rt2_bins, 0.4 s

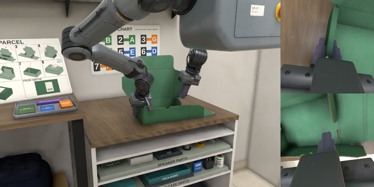R 418 -163 108, 30 16 -94, -20 -95 -22, 0. L 499 50 33, 53 -11 -84, -20 -98 0, 13. Base. Camera -471 575 414, 84 -47 -25, -49 -87 -1

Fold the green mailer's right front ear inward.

0 59 104 123 124 143 131 255 128 128 128 128 128 128 255 128 128 128
